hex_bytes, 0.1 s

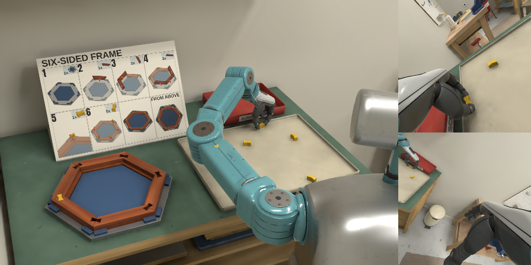R 747 591 1044, 0 100 0, -3 0 100, 96, tips 15 -12 123, 21 106 124, 4 106 125. L 227 868 1355, 0 100 0, -77 0 -64, 11, tips 15 -28 124, 15 -64 125, 6 -44 74. Base. Camera 891, 1 56 83, 100 -3 0

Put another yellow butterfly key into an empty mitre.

800800800800800800000800800800800800800800800800800800800800800800FFF800800800800800800800800800800800800
